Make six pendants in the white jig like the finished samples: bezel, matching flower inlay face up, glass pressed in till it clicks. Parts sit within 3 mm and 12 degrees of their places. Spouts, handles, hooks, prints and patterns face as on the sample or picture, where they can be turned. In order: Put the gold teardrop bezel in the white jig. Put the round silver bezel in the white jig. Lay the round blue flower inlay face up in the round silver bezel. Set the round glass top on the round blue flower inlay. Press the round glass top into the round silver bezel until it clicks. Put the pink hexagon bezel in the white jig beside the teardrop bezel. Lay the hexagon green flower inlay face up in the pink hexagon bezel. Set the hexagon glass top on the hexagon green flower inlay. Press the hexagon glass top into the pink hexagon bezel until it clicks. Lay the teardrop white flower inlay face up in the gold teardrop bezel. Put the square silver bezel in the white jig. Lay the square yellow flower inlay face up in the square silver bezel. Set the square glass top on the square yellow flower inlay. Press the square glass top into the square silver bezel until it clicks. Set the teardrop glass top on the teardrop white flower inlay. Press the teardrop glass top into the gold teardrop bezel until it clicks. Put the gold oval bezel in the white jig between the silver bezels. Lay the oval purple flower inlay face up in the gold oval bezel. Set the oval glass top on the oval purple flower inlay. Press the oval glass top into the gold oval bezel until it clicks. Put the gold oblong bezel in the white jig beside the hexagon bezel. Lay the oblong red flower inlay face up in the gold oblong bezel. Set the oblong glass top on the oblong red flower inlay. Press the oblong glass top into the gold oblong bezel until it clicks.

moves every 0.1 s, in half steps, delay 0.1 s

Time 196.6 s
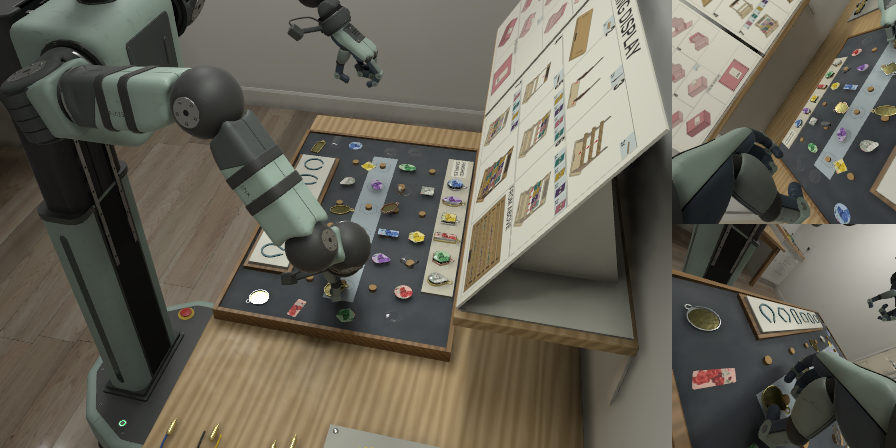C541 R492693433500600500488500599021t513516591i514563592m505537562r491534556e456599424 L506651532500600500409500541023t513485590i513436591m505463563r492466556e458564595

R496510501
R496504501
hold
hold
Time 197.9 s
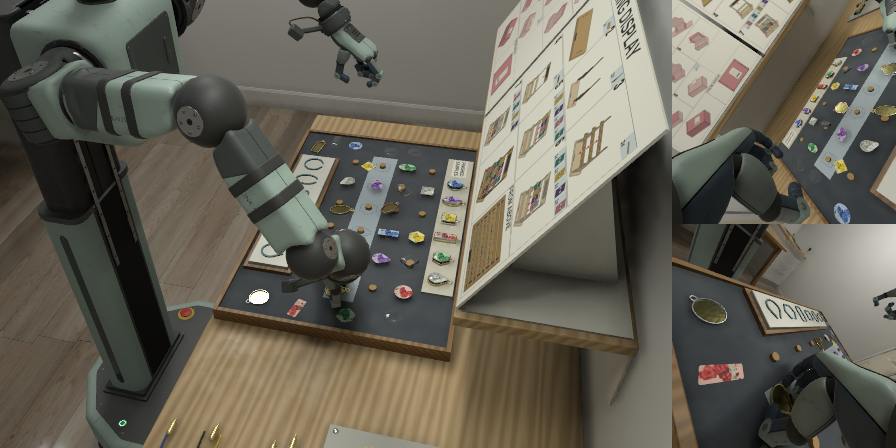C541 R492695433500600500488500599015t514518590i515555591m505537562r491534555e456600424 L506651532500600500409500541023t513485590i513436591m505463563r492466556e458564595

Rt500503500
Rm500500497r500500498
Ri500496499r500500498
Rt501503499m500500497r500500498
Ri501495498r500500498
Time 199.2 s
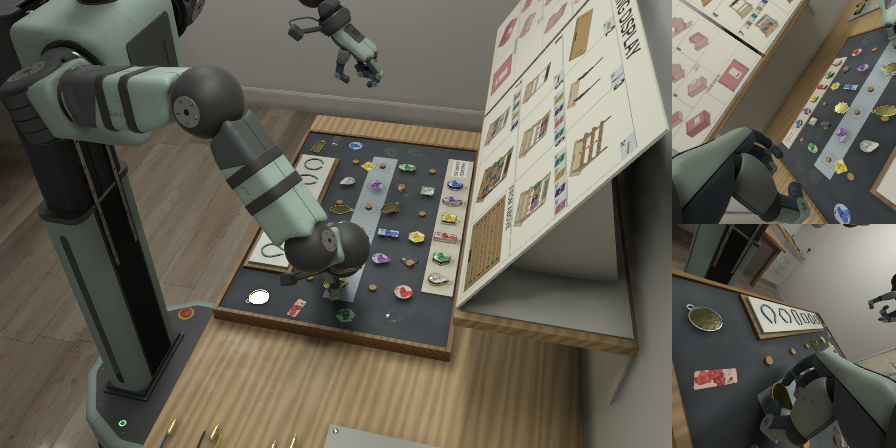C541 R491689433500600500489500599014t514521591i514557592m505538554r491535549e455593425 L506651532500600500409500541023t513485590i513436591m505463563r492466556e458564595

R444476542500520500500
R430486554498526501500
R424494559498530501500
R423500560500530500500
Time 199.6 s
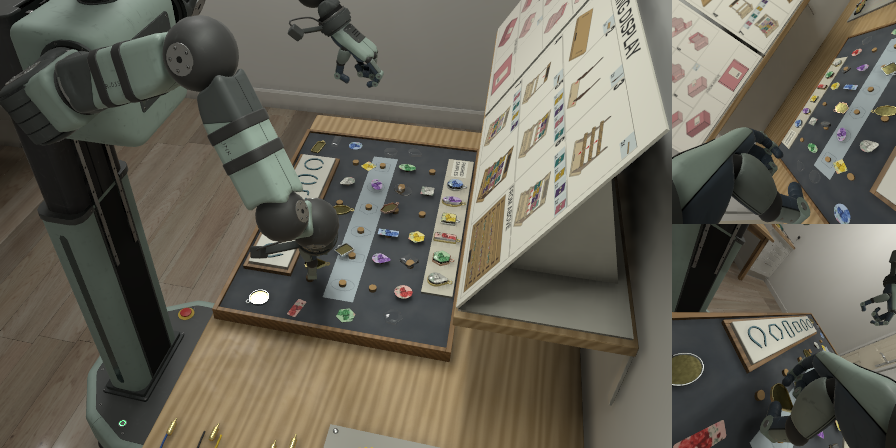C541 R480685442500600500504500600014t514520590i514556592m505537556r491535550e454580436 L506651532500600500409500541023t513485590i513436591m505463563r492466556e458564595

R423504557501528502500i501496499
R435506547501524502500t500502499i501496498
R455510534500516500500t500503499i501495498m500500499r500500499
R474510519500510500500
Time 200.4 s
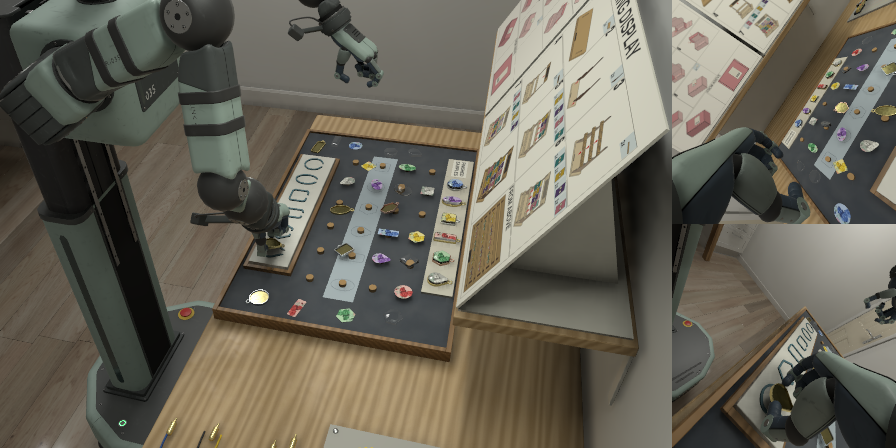C541 R465687455500600500525500597013t514520591i514556592m505537556r491535550e453576441 L506651532500600500409500541023t513485590i513436591m505463563r492466556e458564595

R499508498507492505500
R502516499512484508500
R502516499511488507500
R499508498t500501499
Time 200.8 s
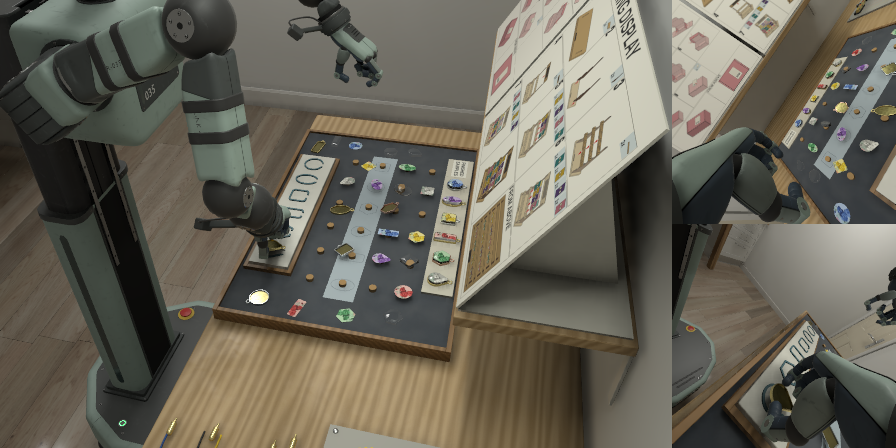C541 R465689455496600505519496598013t514520591i514556592m505537557r491535550e454581438 L506651532500600500409500541023t513485590i513436591m505463563r492466556e458564595

R497502500t500501500i500499500
R496500501t500499500i500501500
hold
Rt500498500i500502500
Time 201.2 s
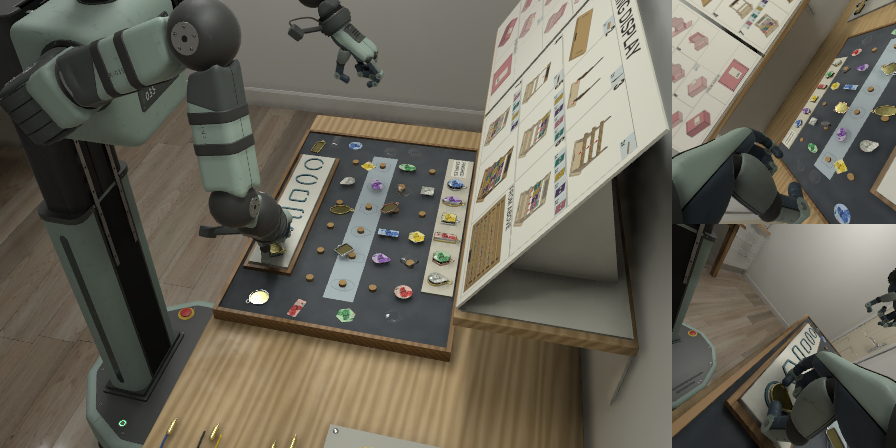C541 R465690455495600506518495598014t514520591i514557592m505537557r491535550e455581438 L506651532500600500409500541023t513485590i513436591m505463563r492466556e458564595

Rt500497500i500504500m500500501r500500501
Rt500498500m500500503r500499503
Rm500500504r500499504
Rt500501500m500500504
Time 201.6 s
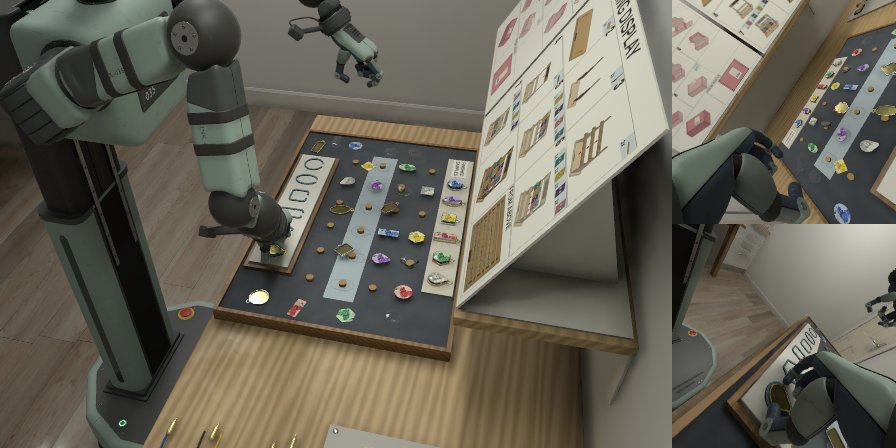C541 R465690455495600506518495598018t514517591i514560592m505537558r491534552e455581438 L506651532500600500409500541023t513485590i513436591m505463563r492466556e458564595

Rm500500503r500500502
hold
Rr500500501
hold
L498500501
R497490500 L500508510500502500500
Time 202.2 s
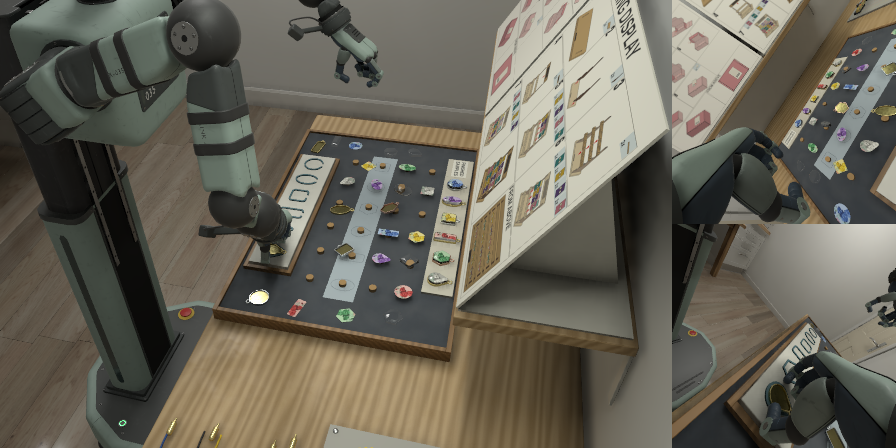C541 R465690455495600506518495598018t514518591i514561592m505537562r491534555e455581438 L506651532500600500409500541023t513485590i513436591m505463563r492466556e458564595

R497482500t500498500i499501500 L503520523500506500500
R497476497500508500500t500495500i499504500 L509540546502510499500
R497478490499520498500e490482498 L514558566502514499500
R496482480499542498500 L517570579502516499500
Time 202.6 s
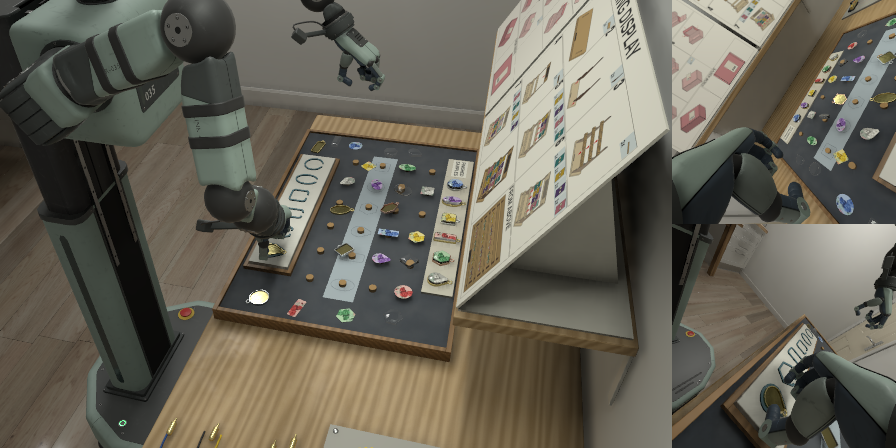C541 R465686454496600506525495597023t514515591i513564592m505537562r491534555e453577438 L508659541500600501412500547023t513485590i513436591m505463563r492466556e458573604

R496488470499558498500 L519572580502516499500
R494494461497568500500 L519570580502516499500
R492498458497572500500 L515564573502516499500
R493500459497574500500 L511548555502514499500
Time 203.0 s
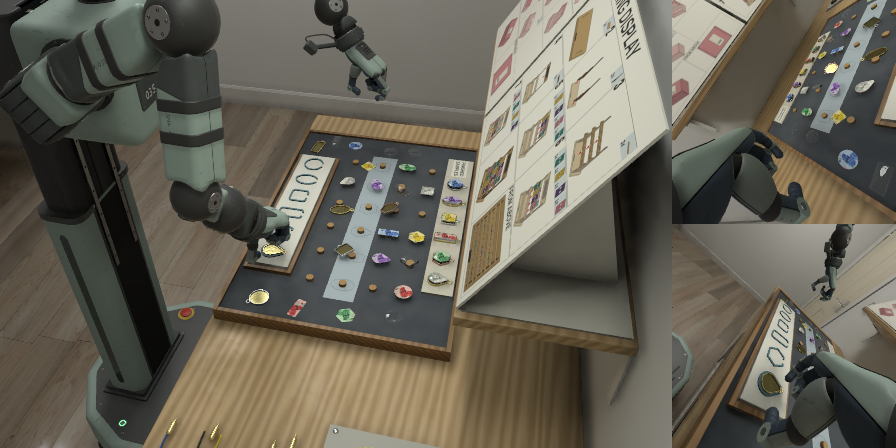C541 R464685447499600505565497576024t514514591i513565592m505537562r491534555e449574432 L512674557500600501418500557023t513485590i513436591m505463563r492466556e453590617

R494500461497574500500 L508530535e489538519
R494500461497572500500 L503512516502504499500e495520509
R494500461497572500500 Le500502500
R494500461496572501500
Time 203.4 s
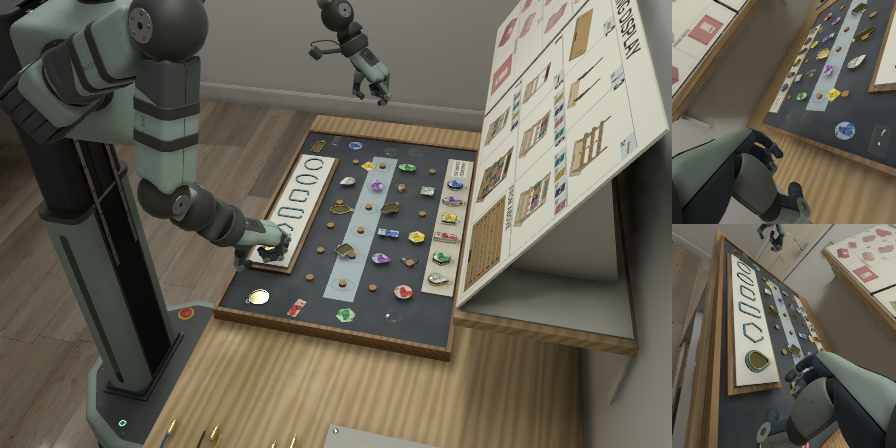C541 R463685439501600503595498533024t514514591i513565592m505537562r491534555e447573429 L513678562501600501420500560023t513485590i513436591m505463563r492466556e451595620

R494500461496572501500e520498556
R494502464497568503500e529504587
R493506469498564501500e529506605
R497508477498550501500e518506589
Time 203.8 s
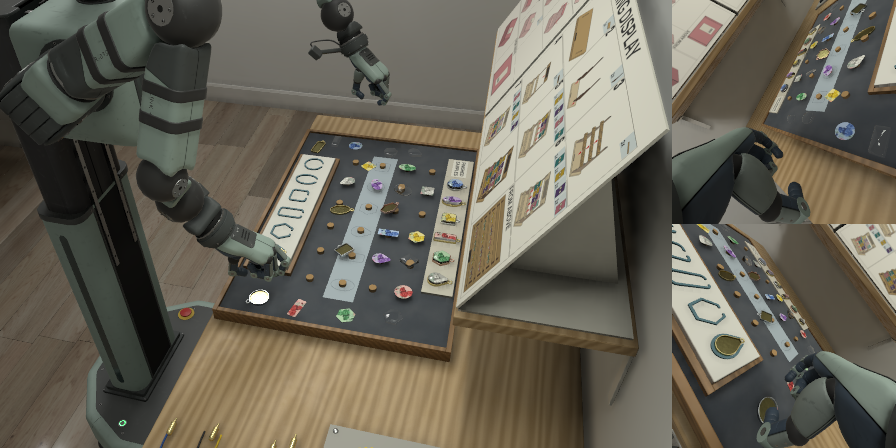C541 R462686432500600500599500484024t514514591i513565592m505537562r491534555e452573444 L513678562501600502420499560023t513485590i513436591m505463563r492466556e451594620

R497508484500534500500e508504555
R497506487500518500500e503504523
R497506493e500502503
hold
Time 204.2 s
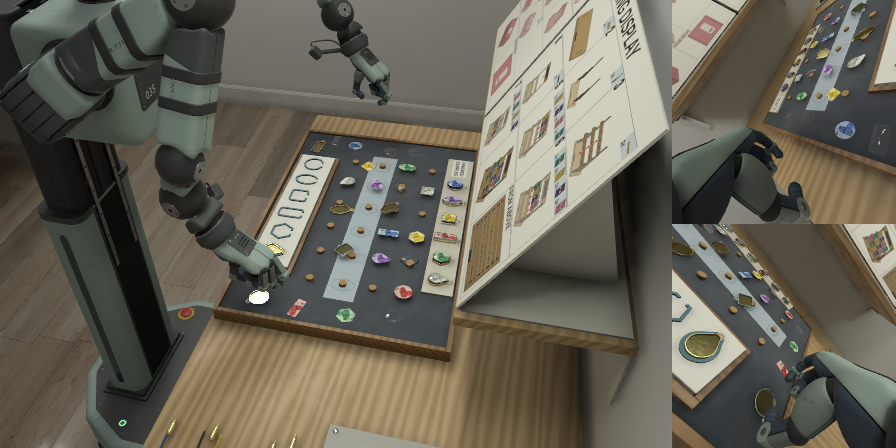C541 R462687430500600500595500469024t514514591i513565592m505537562r491534555e452574449 L513678562501600502420499560023t513485590i513436591m505463563r492466556e451594620

hold
R497500500
hold
hold
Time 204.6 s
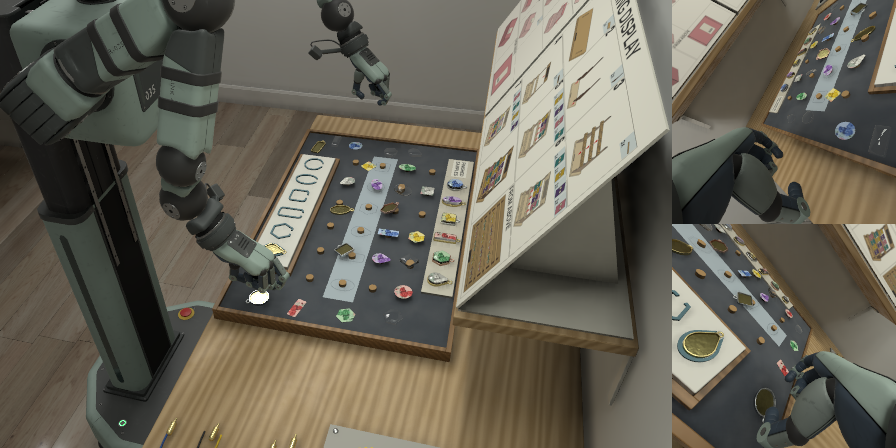C541 R462687430500600500595500469024t514514591i513565592m505537562r491534555e452574450 L513678562501600502420499560023t513485590i513436591m505463563r492466556e451594620

hold
R496500495 L496498498
hold
hold
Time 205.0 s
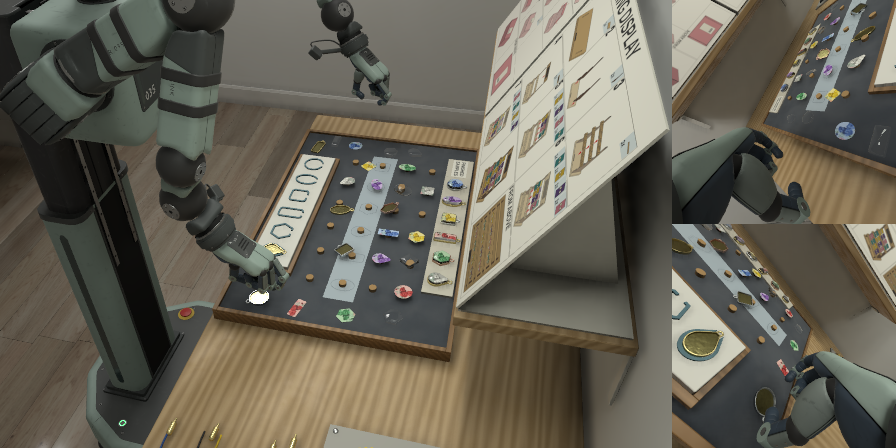C541 R462687429500600500595500469024t514514591i513565592m505537562r491534555e452574449 L513678562501600502420499560023t513485590i513436591m505463563r492466556e451595620

hold
R496516498500504500500e510514500
R494530499500508500500e516528497
R494534499500508500500e517532499
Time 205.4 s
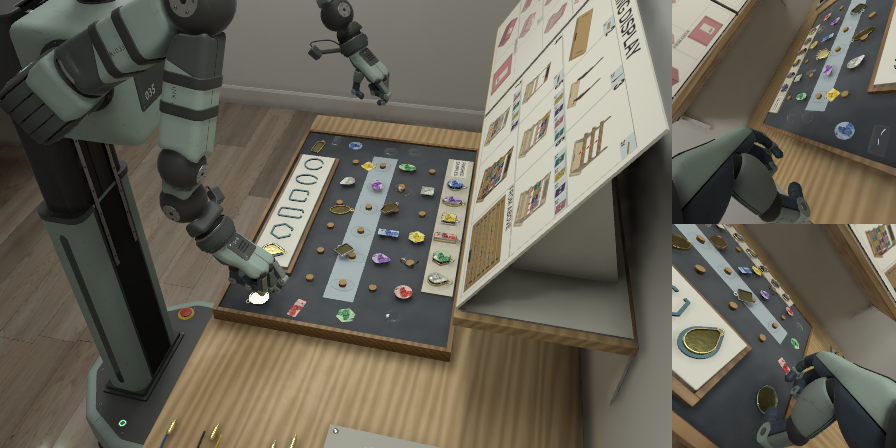C541 R462690429500600500594500466024t514514591i513565592m505537562r491534555e454576448 L513678562501600502420500560023t513485590i513436591m505463563r492466556e451594620

R496526498500506500500e513526500
R496518498e508518494
R496510498e503510487
hold
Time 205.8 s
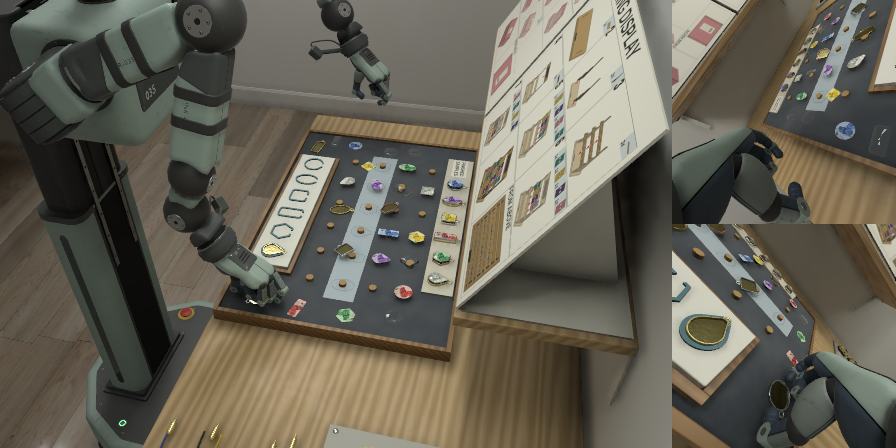C541 R462695429500600499593500464024t514514591i513565592m505537562r491534555e456580447 L513678562501600502420499560023t513485590i513436591m505463563r492466556e451594620

Ri500501500
hold
R499502498t500504500i500496500
Rt500505500
Ri500495500
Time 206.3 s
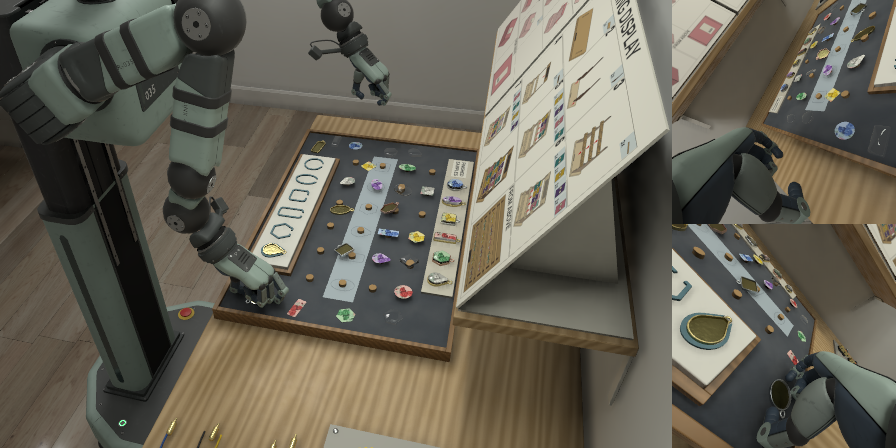C541 R462695429500600499593500464023t514515591i513564591m505537562r491534555e456580447 L513678562501600502420500560023t513485590i513436591m505463563r492466556e451594620

Ri500495500
hold
Rt500501500
Rt500499500i500499500
Rt500501499i501496499m500500498r500500498
Rm500500497
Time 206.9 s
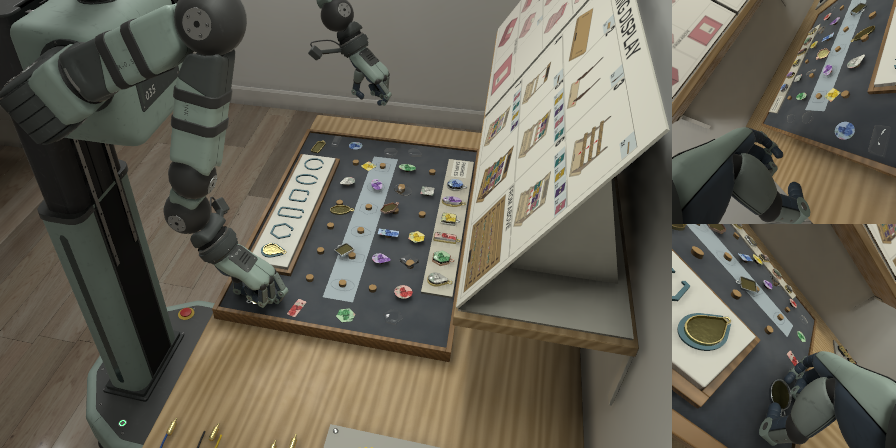C541 R462695429500600499593500464018t514518591i514561591m505537562r491534555e456580447 L513678562501600502420499560023t513485590i513436591m505463563r492466556e451594620

Rt500503499i500495499r500500497
Rt500504499i500496499m500500497
Rr500500498
Rm500500497r500500498
R496500498i501495499r500500498
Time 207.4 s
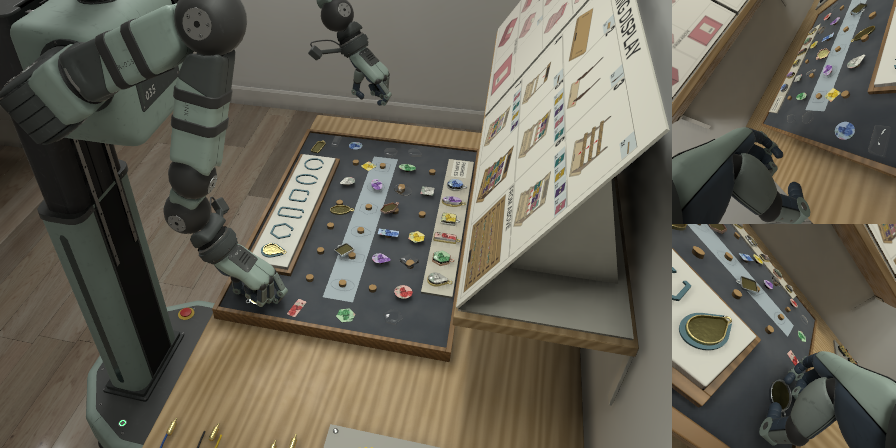C541 R462695429499600499593500464017t514519590i514560591m505537557r491534551e456580447 L513678562501600502420500560023t513485590i513436591m505463563r492466556e451594620

R496498498m500500497r500500498
R496496498
R499496498
R499488498m500501499r500501499
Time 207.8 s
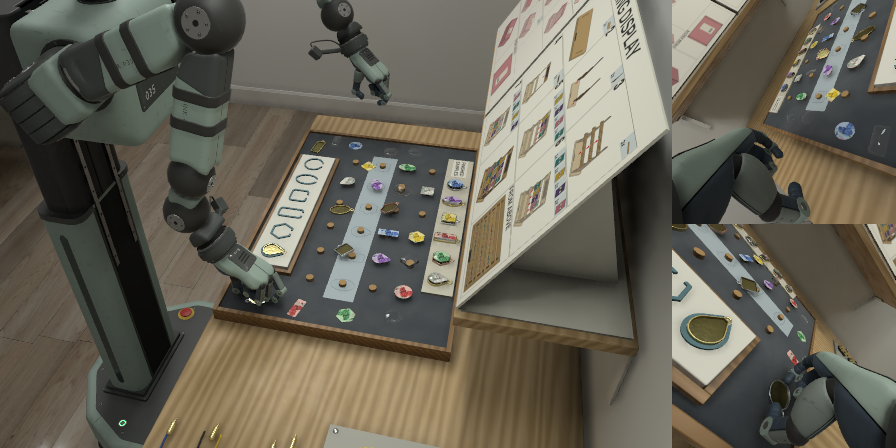C541 R462694429499600499593500464017t514519590i514559591m505537554r491534549e455580447 L513678562501600502420499560023t513485590i513436591m505463563r492466556e451595620

R499474498
R498464504500496500500
R501462514500486500500
R506468536500468500500e474464480
